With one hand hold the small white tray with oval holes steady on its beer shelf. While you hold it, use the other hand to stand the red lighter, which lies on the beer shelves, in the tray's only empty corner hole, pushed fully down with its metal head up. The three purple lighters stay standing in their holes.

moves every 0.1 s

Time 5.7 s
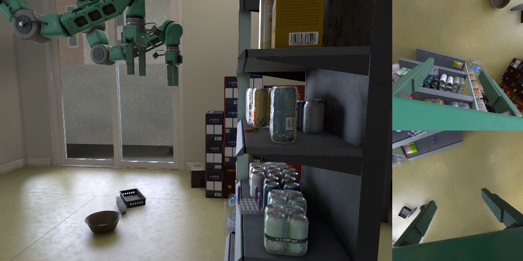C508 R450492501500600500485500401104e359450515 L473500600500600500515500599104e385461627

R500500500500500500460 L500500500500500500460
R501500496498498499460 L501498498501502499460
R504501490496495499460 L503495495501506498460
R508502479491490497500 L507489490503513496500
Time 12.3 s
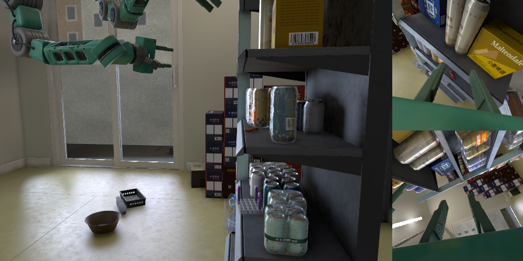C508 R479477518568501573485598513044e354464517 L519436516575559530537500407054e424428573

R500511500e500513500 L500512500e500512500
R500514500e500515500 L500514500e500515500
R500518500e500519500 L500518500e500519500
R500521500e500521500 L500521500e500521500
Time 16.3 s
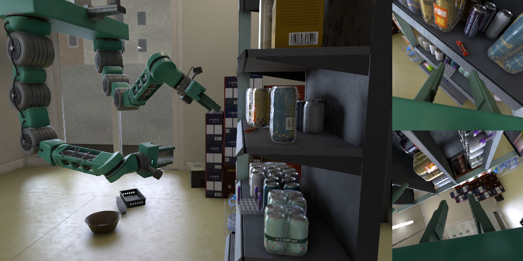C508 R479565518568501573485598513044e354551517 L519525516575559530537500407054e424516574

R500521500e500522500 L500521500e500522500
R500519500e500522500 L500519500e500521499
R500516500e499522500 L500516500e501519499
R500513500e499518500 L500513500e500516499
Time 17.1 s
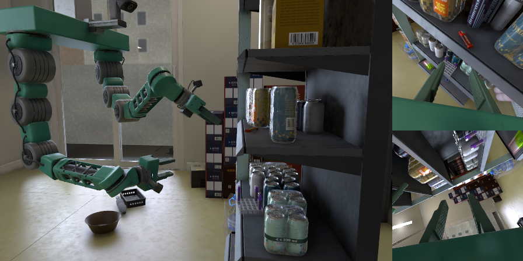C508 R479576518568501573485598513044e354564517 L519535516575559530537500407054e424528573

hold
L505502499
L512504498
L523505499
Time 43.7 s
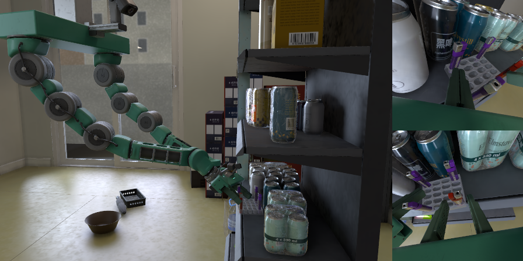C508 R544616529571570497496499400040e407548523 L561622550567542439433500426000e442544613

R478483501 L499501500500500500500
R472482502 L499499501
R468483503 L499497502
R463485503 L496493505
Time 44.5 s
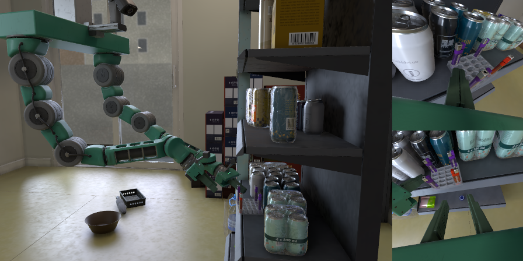C508 R520605531571571497496499400040e381562521 L554617556567543440433500426000e432545618

Re496502500 L475485523e460507515
L471489518
L470494512
L474497507
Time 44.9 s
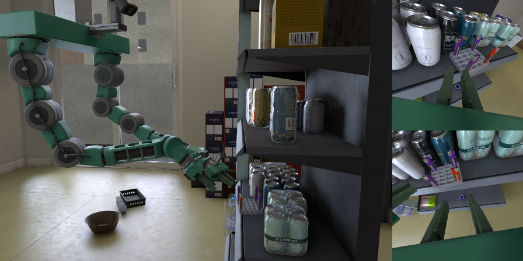C508 R519604532571570497496500400040e380562521 L543613565568543440433500425021e416547623

L482499503
L492500500
L499499499
hold
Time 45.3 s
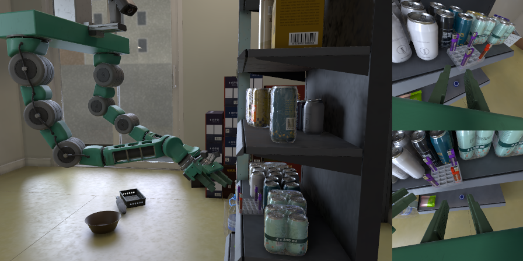C508 R519604531571571497496499400040e380562521 L538612565568542440433500426030e411548624

hold
hold
hold
L499501500
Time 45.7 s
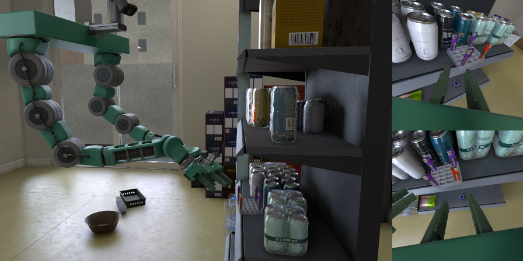C508 R519604531571571497496499400040e380562521 L538612565567542440433500426030e411548624

L500502500
hold
hold
hold
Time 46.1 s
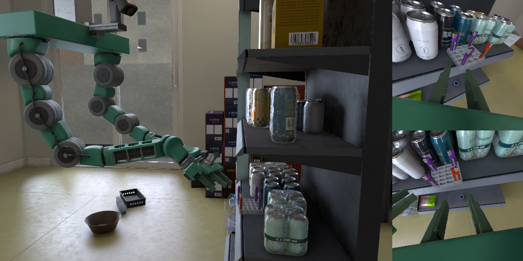C508 R519604531571571497496499400040e380562521 L538613565567542440433500426030e411548624

hold
hold
hold
hold
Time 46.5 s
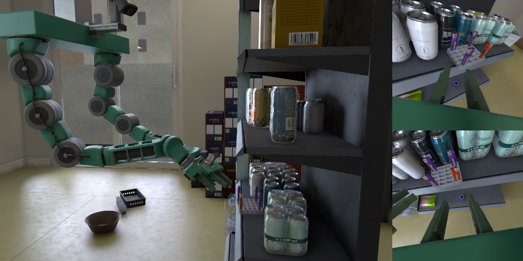C508 R519604531571571497496499400040e380562521 L538613566567542440433500426030e411548624

hold
hold
hold
hold
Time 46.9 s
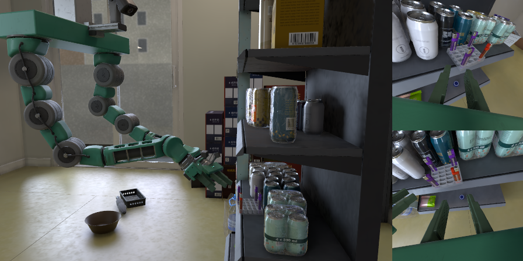C508 R519604531571571497496499400040e380562521 L538613565567542440433500426030e411548624

done
